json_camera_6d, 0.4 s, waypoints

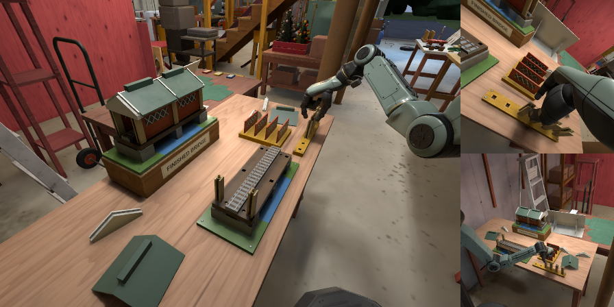R 331 -151 870, -2 81 59, -86 -31 40, 13, tips 19 34 149, 21 80 150, 8 52 89, -13 49 79. Base. Camera 508, 2 -81 -59
{"arm": {"position": [0.331, -0.151, 0.870], "rotation": [-0.511, 0.497, -0.701, -0.859, -0.314, 0.404], "gripper": 0.013, "thumb": [0.019, 0.034, 0.149], "index": [0.021, 0.080, 0.150], "middle": [0.008, 0.052, 0.089], "ring": [-0.013, 0.049, 0.079]}, "base": [0.000, 0.000, 0.000]}

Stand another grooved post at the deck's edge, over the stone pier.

{"arm": {"position": [0.330, -0.131, 0.885], "rotation": [-0.505, 0.502, -0.703, -0.863, -0.312, 0.398], "gripper": 0.001, "thumb": [0.020, 0.042, 0.149], "index": [0.022, 0.071, 0.151], "middle": [0.007, 0.052, 0.089], "ring": [-0.013, 0.049, 0.080]}, "base": [0.000, 0.000, 0.001]}
